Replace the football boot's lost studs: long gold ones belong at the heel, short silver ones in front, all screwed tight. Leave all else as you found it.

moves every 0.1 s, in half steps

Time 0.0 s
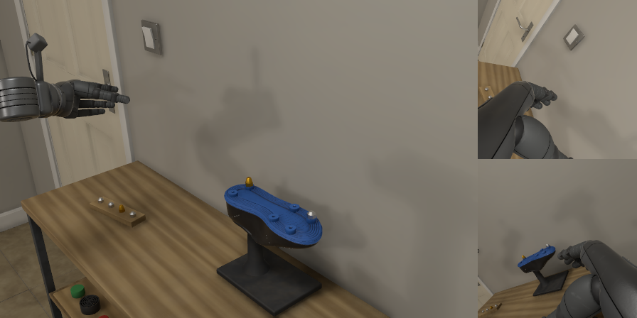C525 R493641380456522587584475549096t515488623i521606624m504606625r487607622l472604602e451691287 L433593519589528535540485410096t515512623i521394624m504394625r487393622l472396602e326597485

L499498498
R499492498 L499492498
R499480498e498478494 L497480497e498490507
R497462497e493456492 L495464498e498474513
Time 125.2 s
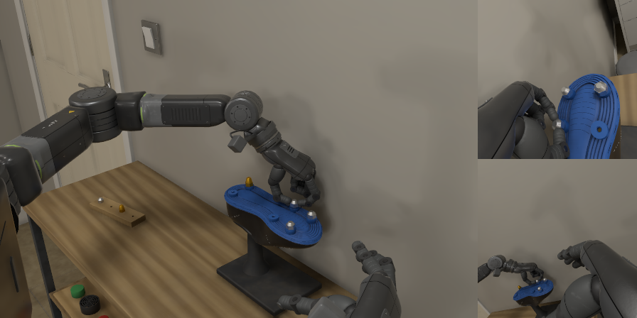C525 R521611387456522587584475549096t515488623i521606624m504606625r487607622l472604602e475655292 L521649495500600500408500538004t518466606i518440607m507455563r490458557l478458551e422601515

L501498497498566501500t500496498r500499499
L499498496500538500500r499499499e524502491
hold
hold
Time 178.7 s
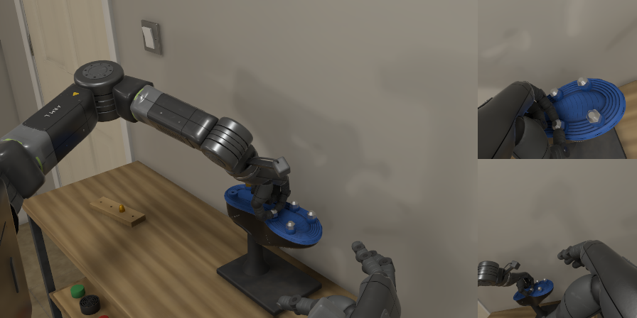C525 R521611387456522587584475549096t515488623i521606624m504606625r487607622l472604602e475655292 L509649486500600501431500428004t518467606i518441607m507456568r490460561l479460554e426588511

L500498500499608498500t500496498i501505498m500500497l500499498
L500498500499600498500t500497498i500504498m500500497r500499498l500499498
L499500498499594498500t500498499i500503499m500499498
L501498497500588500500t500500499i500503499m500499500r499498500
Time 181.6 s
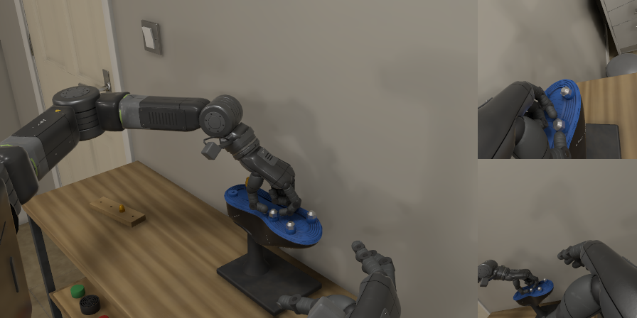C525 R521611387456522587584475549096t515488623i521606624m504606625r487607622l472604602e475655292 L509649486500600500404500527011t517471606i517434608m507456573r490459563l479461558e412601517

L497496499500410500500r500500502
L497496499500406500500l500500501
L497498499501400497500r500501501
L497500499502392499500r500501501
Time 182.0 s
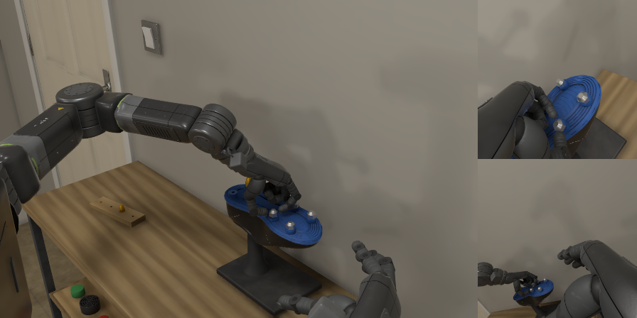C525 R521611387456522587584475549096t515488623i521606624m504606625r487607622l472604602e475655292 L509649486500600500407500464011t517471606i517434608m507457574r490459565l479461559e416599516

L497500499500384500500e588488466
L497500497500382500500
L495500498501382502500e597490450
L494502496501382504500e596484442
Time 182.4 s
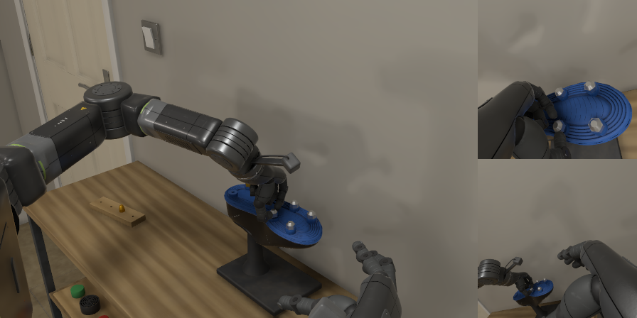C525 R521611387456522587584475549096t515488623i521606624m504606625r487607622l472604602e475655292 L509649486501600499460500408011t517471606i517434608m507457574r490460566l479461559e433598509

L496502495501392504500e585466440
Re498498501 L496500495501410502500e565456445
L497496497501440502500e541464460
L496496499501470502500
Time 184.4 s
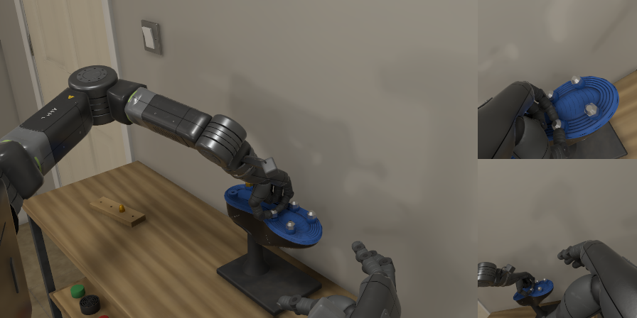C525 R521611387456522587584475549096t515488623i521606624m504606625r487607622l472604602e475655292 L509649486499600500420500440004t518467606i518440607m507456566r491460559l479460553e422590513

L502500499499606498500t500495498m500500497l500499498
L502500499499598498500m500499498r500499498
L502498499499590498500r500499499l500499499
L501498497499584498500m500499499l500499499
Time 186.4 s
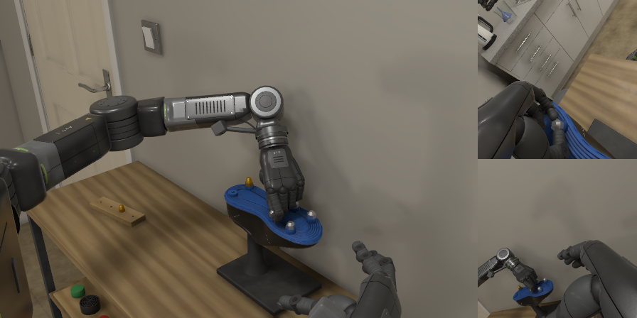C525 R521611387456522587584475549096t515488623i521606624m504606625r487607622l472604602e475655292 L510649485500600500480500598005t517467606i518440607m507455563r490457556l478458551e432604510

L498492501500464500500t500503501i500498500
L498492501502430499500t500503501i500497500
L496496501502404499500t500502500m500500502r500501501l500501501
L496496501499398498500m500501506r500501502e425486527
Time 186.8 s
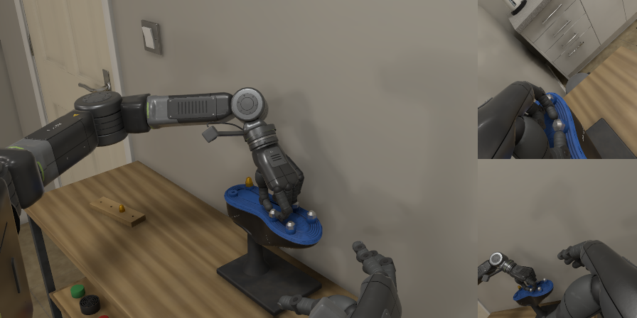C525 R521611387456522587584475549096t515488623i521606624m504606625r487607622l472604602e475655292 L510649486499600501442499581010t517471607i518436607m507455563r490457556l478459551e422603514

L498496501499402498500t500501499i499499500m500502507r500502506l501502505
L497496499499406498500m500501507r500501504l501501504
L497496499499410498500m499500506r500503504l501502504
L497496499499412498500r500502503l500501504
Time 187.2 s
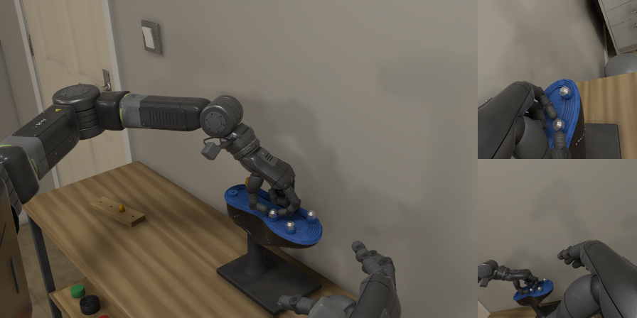C525 R521611387456522587584475549096t515488623i521606624m504606625r487607622l472604602e475655292 L509649486500600500404499529010t517471606i518435607m507457572r490459561l479461556e412600517

L497498499499410498500i500499500r500501503l500500504
L497496499500408500500m500500501
L497498499500400500500r500500502
L497498499500392500500r500500502e565484479
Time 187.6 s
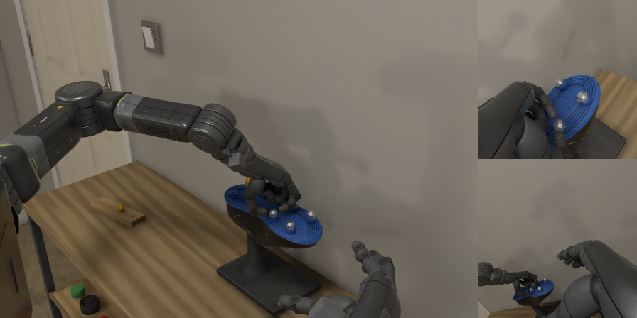C525 R521611387456522587584475549096t515488623i521606624m504606625r487607622l472604602e475655292 L509648486500600500406500466011t517472606i518434607m506457574r490461564l479461559e416598516

L497500497500384500500r500499501
L497500497502382499500r500499501
L497502497503380501500e603492448
L497502497501382502500e598482442
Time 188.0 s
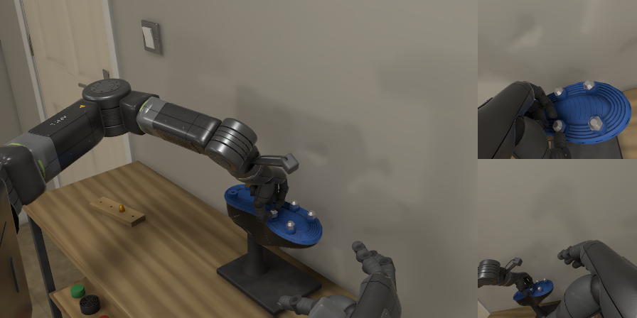C525 R521611387456522587584475549096t515488623i521606624m504606625r487607622l472604602e475655292 L509649486501600500459500409011t517472606i518434607m506457574r491460566l479461559e433596509

Re500498500 L496500495501392502500e583466441
L496498495501410502500e566456442
L495498498501436502500e542460457
L496496499501468502500
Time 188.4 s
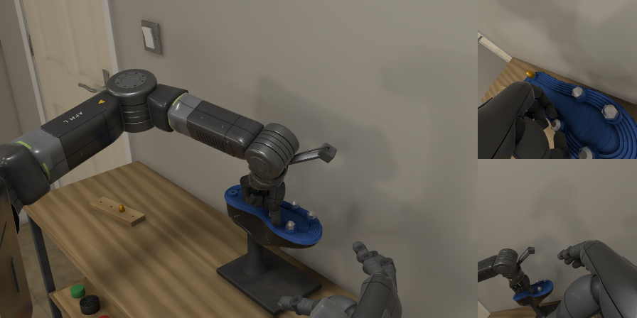C525 R521612387456522587584475549096t515488623i521606624m504606625r487607622l472604602e475655292 L508649485501600500521500402011t517472606i518434607m506457574r491460566l479461559e446589499

hold
hold
hold
L500498500500502500500t500498500i500502500
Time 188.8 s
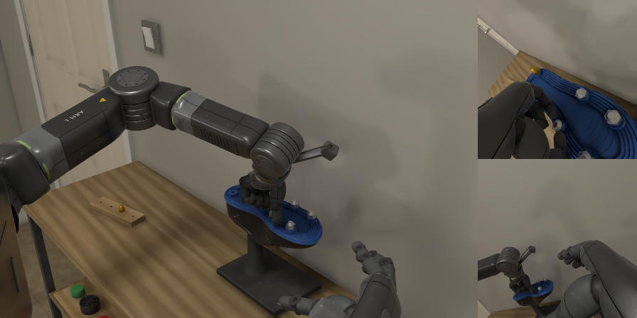C525 R521611387456522587584475549096t515488623i521606624m504606625r487607622l472604602e475655292 L508649486500600501525501403011t517472606i518434607m506457574r491460566l479461559e447588498

L500498500500504500500t500495500i500504500e497490499
L500498500500506500500i500504500e497482497
L497496499500506500500t500498500i500504500e499484496
L498496501500506500500t501500499i500501499e494492502
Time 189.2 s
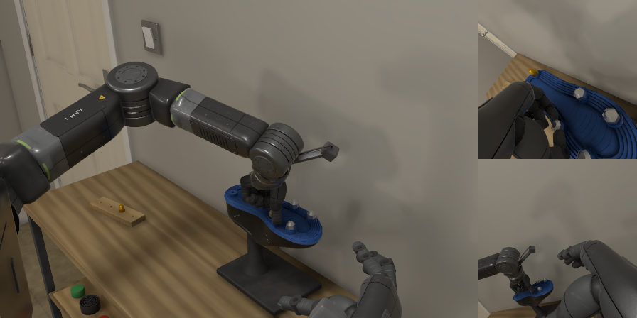C525 R521611387456522587584475549096t515488623i521606624m504606625r487607622l472604602e475655292 L508649485500600501521501402006t517468606i518438608m506457574r491460566l479461559e446586497

L496498501500514500500t501497498i501503498m500500498r500500497l500500498e490498508
L497498503498552501500t501493497i501506497m500500497
L499498503498592501500t501493497i501506497m500500497l501500497
L499498504499614498500t501491497i501507498m500500497r500500497
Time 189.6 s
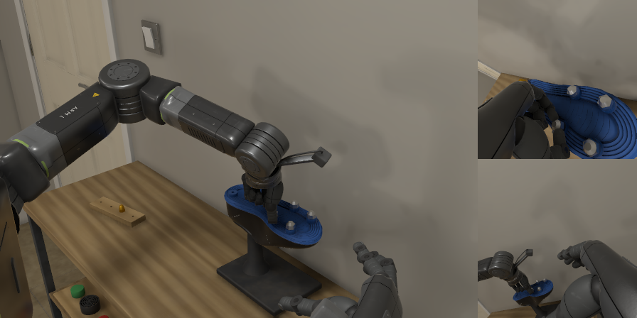C525 R521612387456522587584475549096t515488623i521606624m504606625r487607622l472604602e475655292 L509649486499600500489500401004t518467606i518440606m506457571r491460563l479461557e440585502

L499498504499620498500t501491496m500500497l501499498
L499498504500618500500m500500497r499500497l500500498e404518553
L501498502500618500500i501507497m500500497r499500497l500500498
L501498502499610498500t500493496i501506497m500500497l500500498
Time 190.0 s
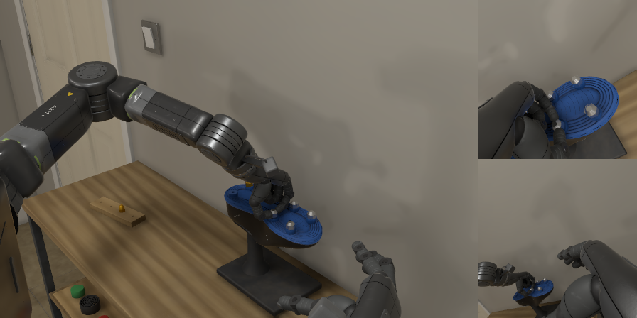C525 R521611387456522587584475549096t515488623i521606624m504606625r487607622l472604602e475655292 L509649486499600500420499440004t518467606i518440607m506457567r490460560l479460555e422589513

L501498502499602498500t500494497i501505498m500500497r500499497l500499498e435524525
L500500500499596498500t500495497i501504498m500500497l500499498
L500498500499588498500t500495498m500499498l500499498
L502498499499584498500t500496498r500499499l500499498
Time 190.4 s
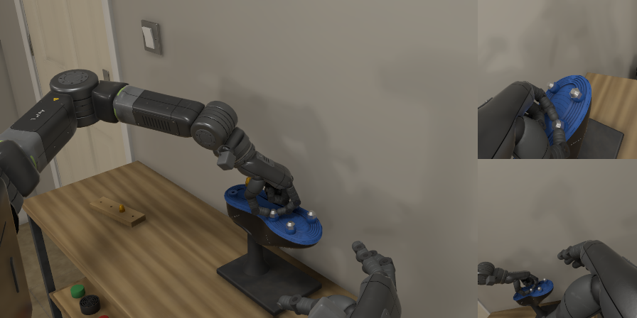C525 R521611387456522587584475549096t515488623i521606624m504606625r487607622l472604602e475655292 L509649486499600500400499503004t518467606i518440607m506456564r490459557l478459552e413593516

L502498499499582498500i500504499m500499499
L502498499499582498500m500499499r500499499
Re501500502 L501498497499584498500r500499499e530542496
L501498497500594500500e549554489
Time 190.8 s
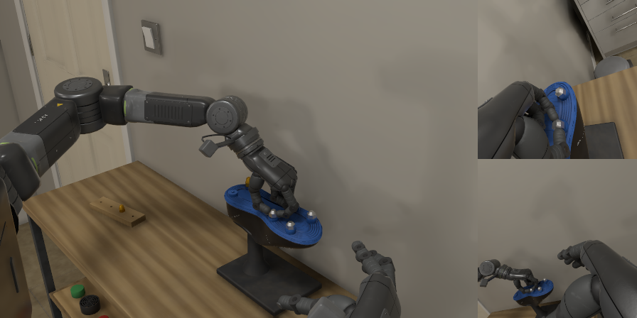C525 R521611387456522587584475549096t515488623i521606624m504606625r487607622l472604602e475655292 L510649486500600501417499556004t518467606i518440607m506455563r490458556l478458551e415598516

L501498497498608501500t500497498i501503498r499499499
L499498496498604501500r499499500
L499498496497588499500t499498499m500500501l500500501
L499498496498558501500t499497499r500500501
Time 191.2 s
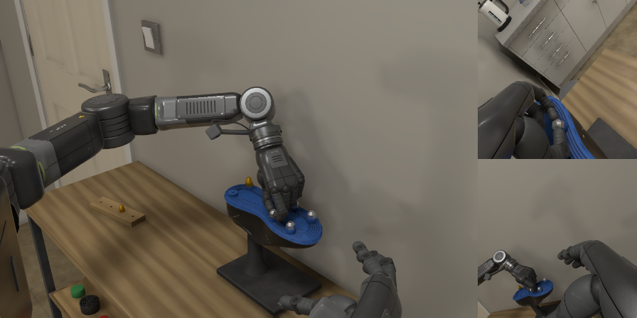C525 R521612387456522587584475549096t515488623i521606624m504606625r487607622l472604602e475655292 L510649486500600500471500596004t518467606i519440607m506455563r489457556l478458551e429604511

Lt500496498i501505498
L497498499500506500500l501500500
Lt500495498i500506498m500500499r500499499
L497498499
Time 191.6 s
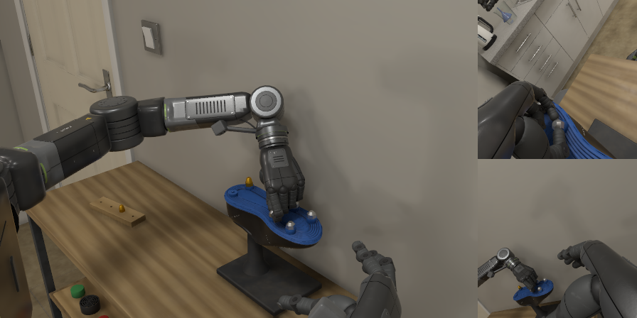C525 R521611387456522587584475549096t515488623i521606624m504606625r487607622l472604602e475655292 L510649485501600500482500598004t518467606i519440607m506455563r490457557l478458552e433605510

Lt500497499i500504499r500500499
L497498499500498500500t501499500i501501500m500500501r500501500
L497498499500494500500t500501500i500499500m500500501l499500500
L497494499500484500500t500502500i500498500
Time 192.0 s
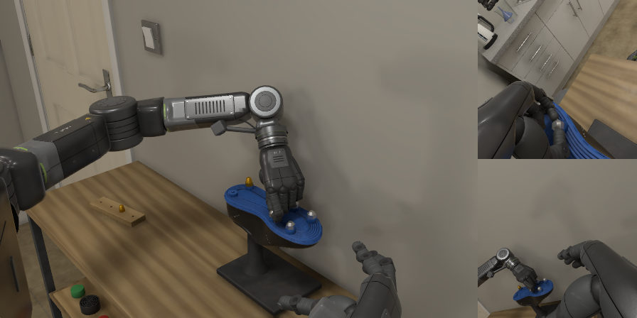C525 R521611387456522587584475549096t515488623i521606624m504606625r487607622l472604602e475655292 L510649485500600500480500598005t518467606i519440607m506455563r490458556l478458551e432605510

L498492501500464500500t500502499i500497499
L498492501502430499500t500503500i500497500l501500500
L499496503502404499500m500501503r500501502l501501502e424486531
L496496501499398498500i500498501m500501506r500501504l501501503
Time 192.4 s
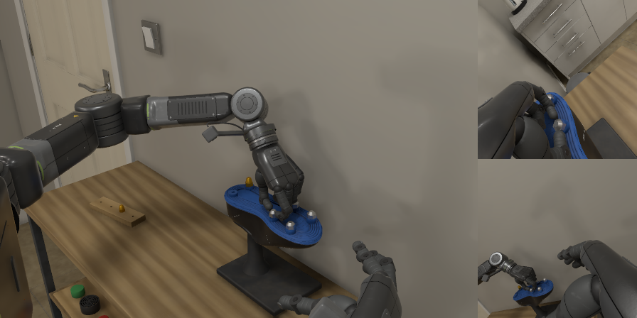C525 R521611387456522587584475549096t515488623i521606624m504606625r487607622l472604602e475655292 L510649486500600501441499581010t518470606i518436607m506455564r490458557l478459552e422604514

L496496499497402499500t500501500i499499500m500500506r500501503l501502505
L497496499499406498500i499499500m500500506r500501506l500500503
L497498499499410498500m500500505l500500503
L497496499499412498500m500501504r500500504l500500502
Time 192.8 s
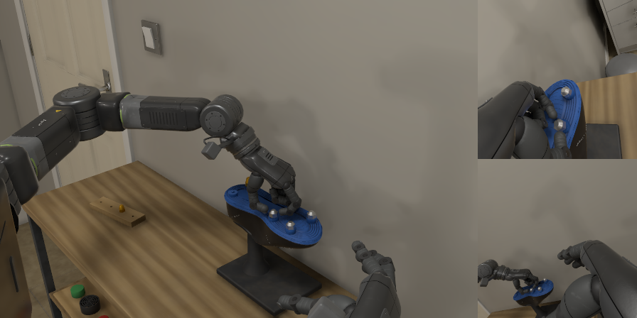C525 R521611387456522587584475549096t515488623i521606624m504606625r487607622l472604602e475655292 L509649486500600501404500528011t518471606i518435607m506456572r490460563l478460556e412601517

L497496499499410498500m500500502r500500502
L497498499500408500500m500500501r500500502l500500501
L497498499500402500500l501500501
L497498499500392500500e567486478
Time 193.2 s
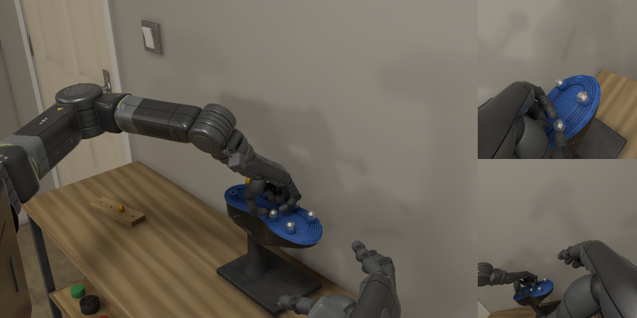C525 R521611387456522587584475549096t515488623i521606624m504606625r487607622l472604602e475655292 L509649486500600500406500466011t518471606i517435607m506456574r490460566l478460558e416600516

L497500499500384500500
L497500497503380501500l500501501
L497500497503380501500e601488449
L496502495501382502500e598484442
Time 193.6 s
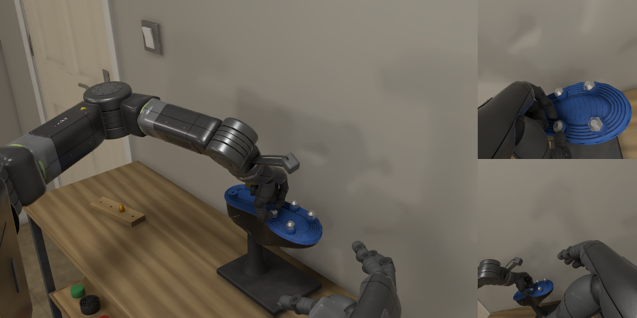C525 R521611387456522587584475549096t515488623i521606624m504606625r487607622l472604602e475655292 L509649486501600500459500409011t518471606i517435607m506456574r490460566l478461559e433597509

L496502495501392502500e584468443
Re500502500 L494500496501408502500e565460445
L495496498501436502500e541462460
L497496499501468502500
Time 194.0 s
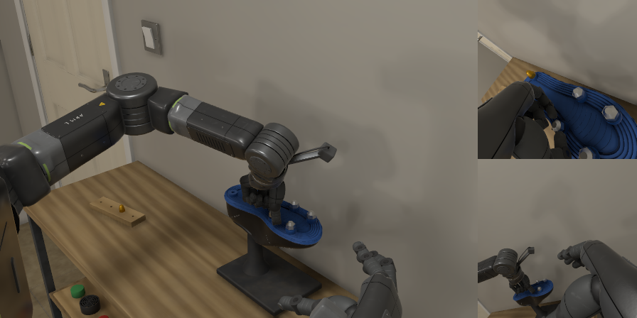C525 R521611387456522587584475549096t515488623i521606624m504606625r487607622l472604602e475655292 L508649486501600500520500402011t518471606i517435607m506456574r490460566l478461559e446591499

hold
hold
hold
L497498499500502500500t500497500i500502500
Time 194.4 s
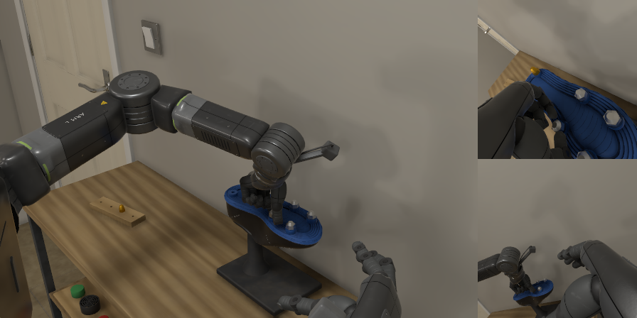C525 R521611387456522587584475549096t515488623i521606624m504606625r487607622l472604602e475655292 L508649486500600501525501403011t518471606i517435607m506456574r490460566l478461559e447590498

L497496499500504500500t500495500i501505500e497488499
L498496501500506500500e496484499
L498496501500506500500t500501500i500501500e496494501
L498498501500506500500t500498499i500501499m500500499r500500499l501500499e495500504
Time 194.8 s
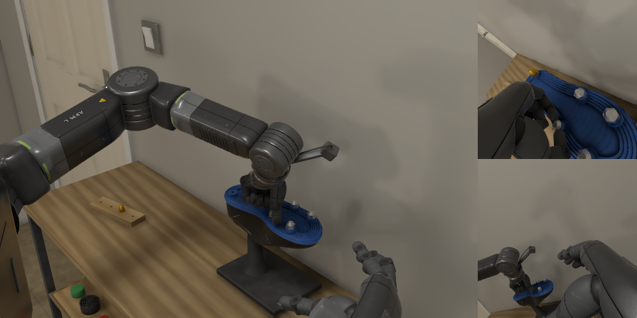C525 R521611387456522587584475549096t515488623i521606624m504606625r487607622l472604602e475655292 L508649485500600501521501402007t518469606i518438608m506456574r490460566l478461559e446588498

L498500501500514500500t501495497i501504497m500500497r500500497l501500497e488496508
L499498503500552500500t501492496i501507496
L497498503500590500500i501505497m500500497r500500497
L498498505498614501500t501491497i501507498m500500497r500500497l501499498
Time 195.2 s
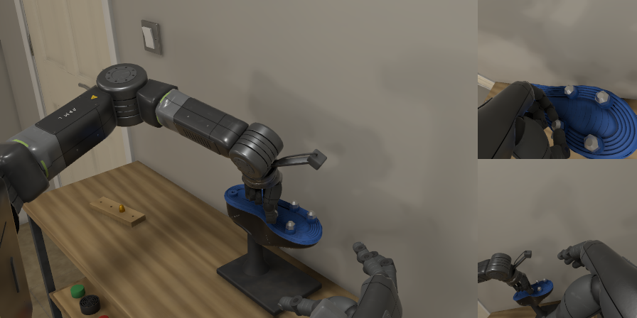C525 R521611387456522587584475549096t515488623i521606624m504606625r487607622l472604602e475655292 L509649486500600500479500402004t518467605i518440606m506456570r490460563l479461556e440588503

L499498504498620501500m500500497l501499498e406506557
L501498504499620498500m500500497r500500497l500499498
L501500502499618498500m500500497r500500497l500500498
L501500502500612500500t500493497i500505498m500500497l500500498e415524537
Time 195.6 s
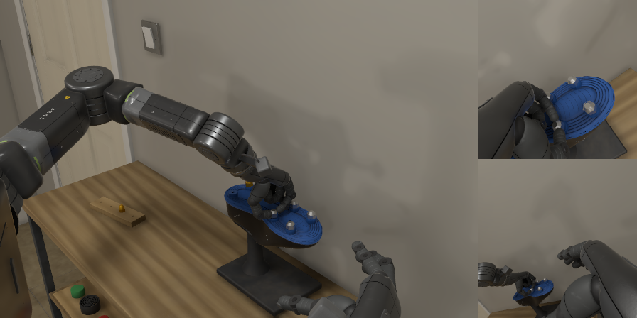C525 R521611387456522587584475549096t515488623i521606624m504606625r487607622l472604602e475655292 L509649486499600500414499448004t518467606i518441607m506456567r490460559l479460554e422591513

L501500502500606500500t500494497i500504498m500500497r500499497l500499498
L500500500499598498500t500495497i501503498m500500497l500499498
L500500500499590498500i501502499m500499498
L500498500499584498500t500496498r500499499l500499499
